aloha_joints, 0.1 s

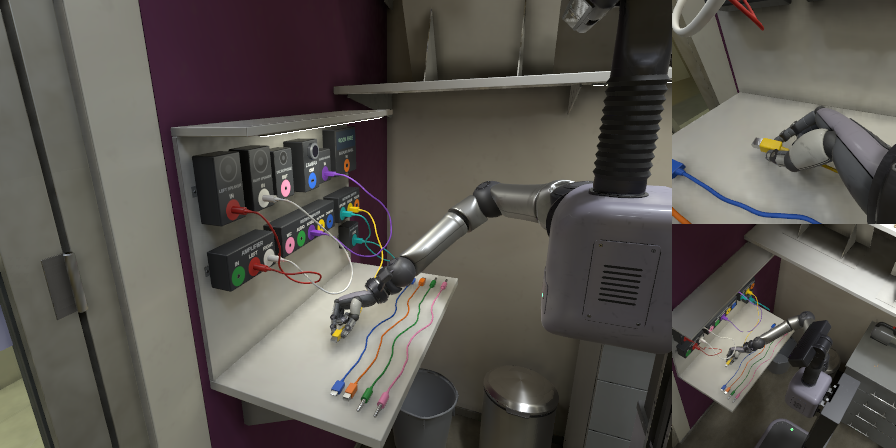R joints 81 56 66 104 3 8 -40, 520 -51 33, 2 77 -64, 100 -3 0, 4, tips 13 26 105, 14 50 107, 6 37 56, -8 35 50. Torso joints 801. Base. Camera 163 663 534, 42 -86 -30, -90 -43 -4
[1.409, 0.975, 1.158, 1.820, 0.058, 0.147, -0.695, 0.05, 0.013, 0.026, 0.105, 0.014, 0.050, 0.107, 0.006, 0.037, 0.056, -0.008, 0.035, 0.050, 0.801, 0.000, 0.000, 0.000]

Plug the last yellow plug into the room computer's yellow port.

[1.461, 0.983, 1.120, 1.854, 0.092, 0.184, -0.689, 0.00, 0.013, 0.035, 0.103, 0.015, 0.041, 0.104, 0.006, 0.037, 0.056, -0.008, 0.035, 0.050, 0.801, 0.000, 0.000, 0.000]
